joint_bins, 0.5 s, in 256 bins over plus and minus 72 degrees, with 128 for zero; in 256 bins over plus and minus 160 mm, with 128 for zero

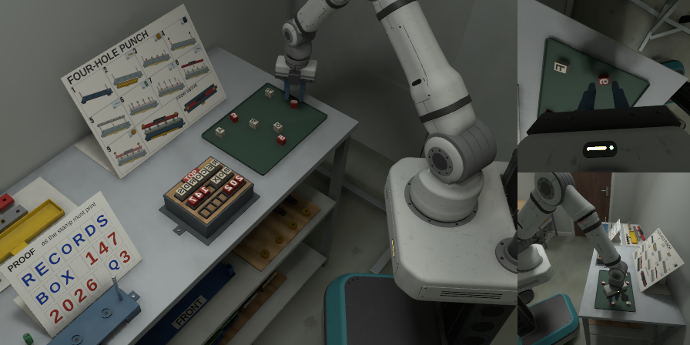R joints 52 44 101 0 34 -134, 397 -432 811, 0 0 -100, -99 14 0, 30. Torso joints 490. Base. Camera 440 863 1948, 3 -66 -75, -100 -5 1

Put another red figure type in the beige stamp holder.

128 129 128 128 128 128 69 128 128 128 128
